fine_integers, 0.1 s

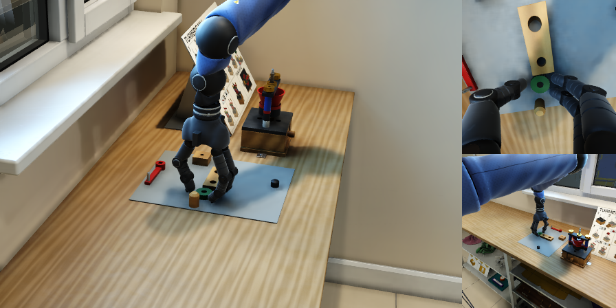R 802 79 25, 0 0 -100, -99 11 0, 44, tips 0 -34 177, 15 32 178, -15 32 178. Base. Camera 261 1483 814, 29 -86 -42, -94 -35 6
80170,7939,2533,20924,-23431,-10,4394,0,-3417,17679,1517,3237,17820,-1517,3216,17828,0,0,0

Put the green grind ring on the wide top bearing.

80191,7947,2433,20930,-23441,-3,4138,0,-2970,17674,1517,2839,17811,-1517,2769,17819,4,0,-3
